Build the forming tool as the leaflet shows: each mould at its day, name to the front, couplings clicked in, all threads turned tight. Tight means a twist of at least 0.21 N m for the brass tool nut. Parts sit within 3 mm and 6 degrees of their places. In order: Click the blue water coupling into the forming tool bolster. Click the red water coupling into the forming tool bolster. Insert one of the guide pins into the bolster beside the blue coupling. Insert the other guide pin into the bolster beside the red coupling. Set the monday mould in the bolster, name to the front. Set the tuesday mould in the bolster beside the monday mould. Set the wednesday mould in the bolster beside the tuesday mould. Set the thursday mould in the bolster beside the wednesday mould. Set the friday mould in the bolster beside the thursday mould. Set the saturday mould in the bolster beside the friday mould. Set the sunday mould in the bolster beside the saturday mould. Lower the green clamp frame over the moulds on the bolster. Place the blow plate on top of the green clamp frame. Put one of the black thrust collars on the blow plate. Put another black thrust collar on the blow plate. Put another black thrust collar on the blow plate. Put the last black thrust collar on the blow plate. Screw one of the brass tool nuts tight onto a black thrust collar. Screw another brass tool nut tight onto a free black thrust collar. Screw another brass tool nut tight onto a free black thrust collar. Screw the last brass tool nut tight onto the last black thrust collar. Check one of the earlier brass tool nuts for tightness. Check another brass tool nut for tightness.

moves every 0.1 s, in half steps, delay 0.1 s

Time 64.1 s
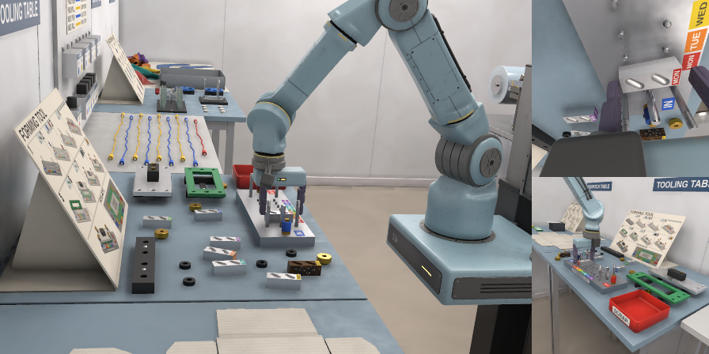C516 R507608562500600498598501519068e561498557

R483424476501508498500
R469432457501516498500
R454458437502524501500
R445486425502528501500
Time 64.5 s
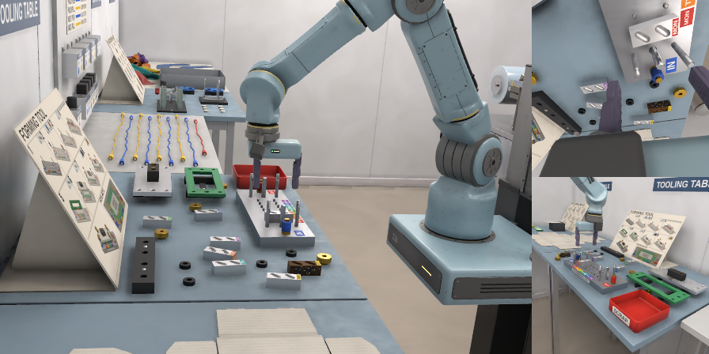C516 R502592555500600499599500511068e567494556

R439512416500530500500
R438526418500530500500
R441536420502528501500
R442542421502528501500
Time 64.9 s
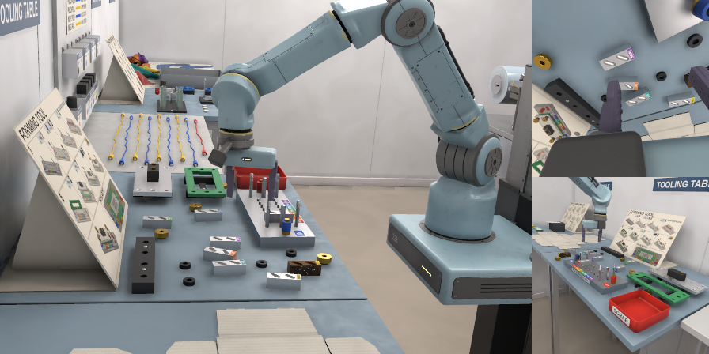C516 R487596536500600500599500486068e559507541

R450550431500524500500
R460554448499520502500
R476548469499512502500
R489538485
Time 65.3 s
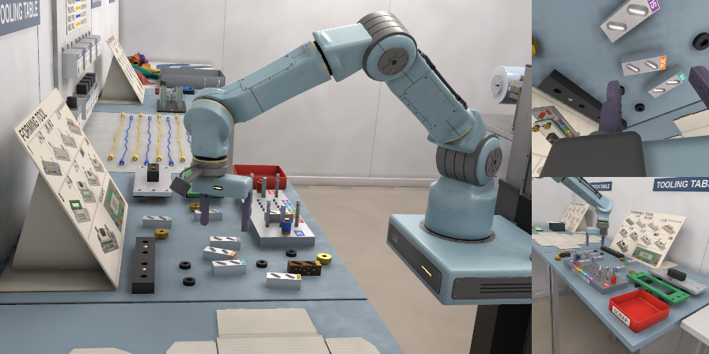C516 R479606524500600500596500471068e552520533

R497522498
hold
hold
R500500500
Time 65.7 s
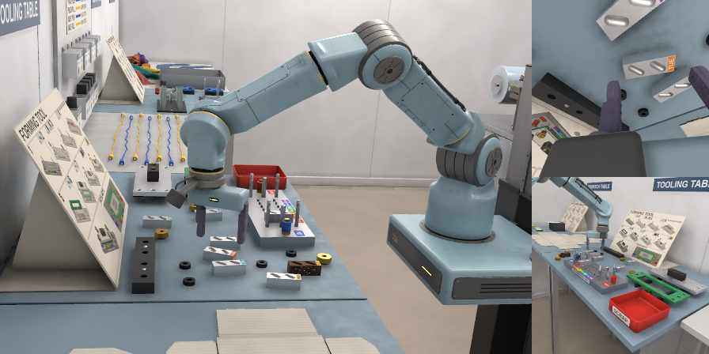C516 R478609524500600500596500471068e551522533

R500502500
R501508498
R501516498
R502522497
R503526499
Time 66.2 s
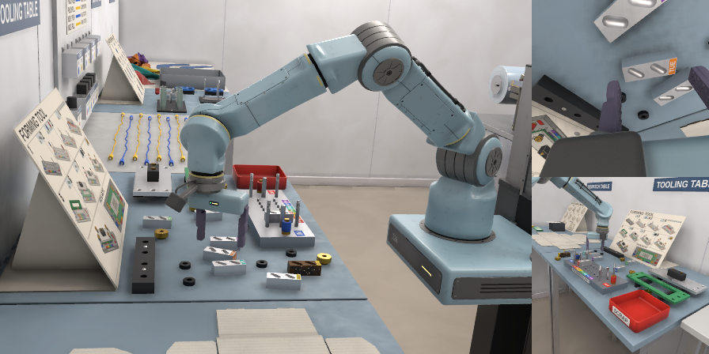C516 R478612524500600500596500471068e550523532

R501524498
R500520500
R500516500
R500516500
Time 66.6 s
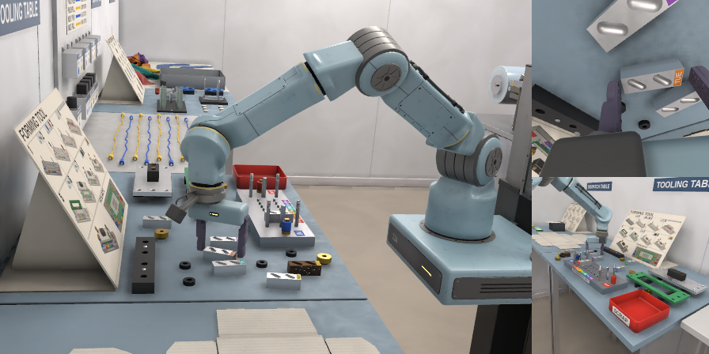C516 R479616523500600500596500471068e549525531

R501512498
R504508498
hold
R503502499
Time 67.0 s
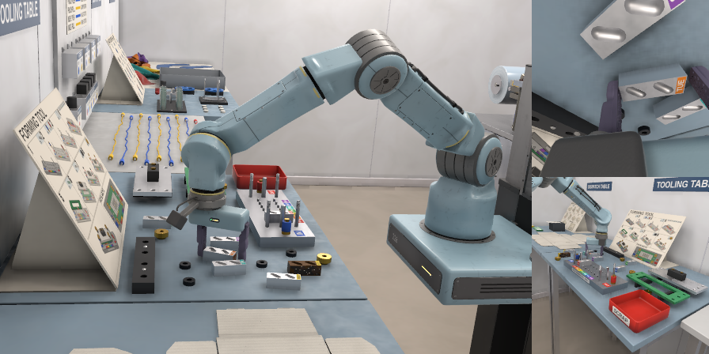C516 R479618523500600500596500471068e549526531

hold
R500500500
R500500500500502500460
R499500502500502500460
R500500500500500500460
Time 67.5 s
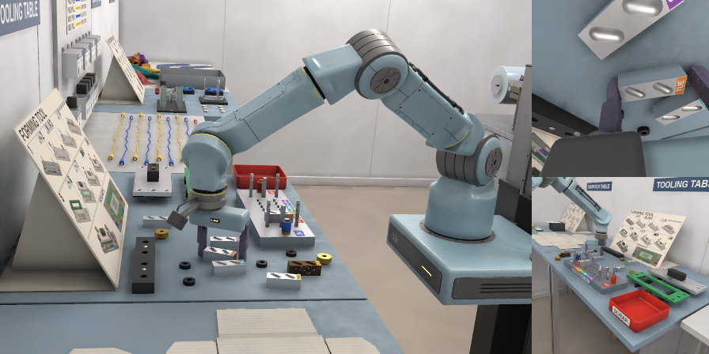C516 R479618523499600500596500471060e549526531

R500500500500500500490
R500500500500500500490
R500500500500500500490
R500498500
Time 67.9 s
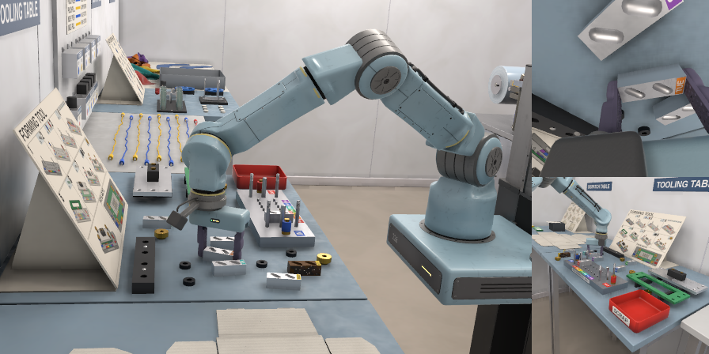C516 R479618523499600500596500471058e549526531

R502486501
R502468504500498500500
R508446513500496500500
R515432525500492500500
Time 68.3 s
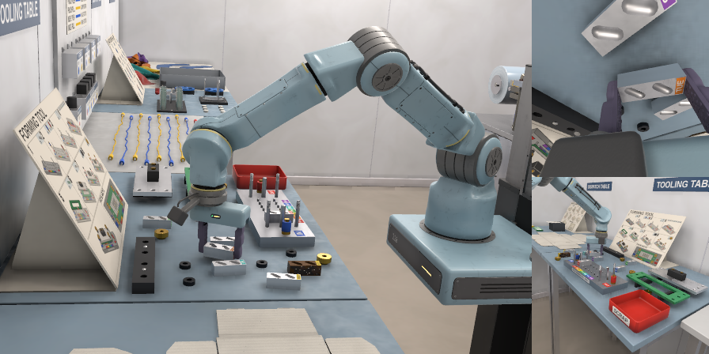C516 R480614524499600500596501472058e551522532

R528430544500486500500
R537436562500480500500
R545448575500476500500
R551462584501474498500
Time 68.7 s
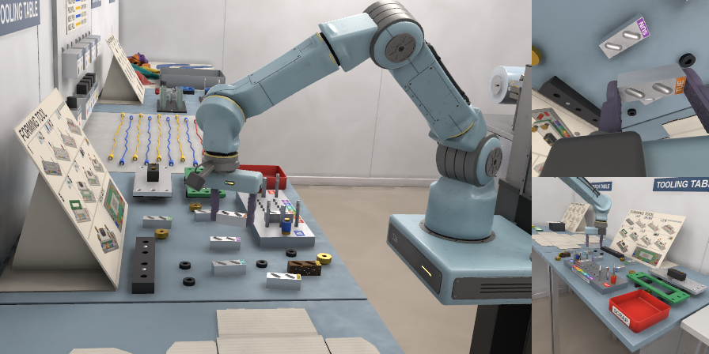C516 R485601532499600499598501481058e557511538

R555474586501474498500
R552484587501474498500
R553496588500472500500
R551512584500474500500
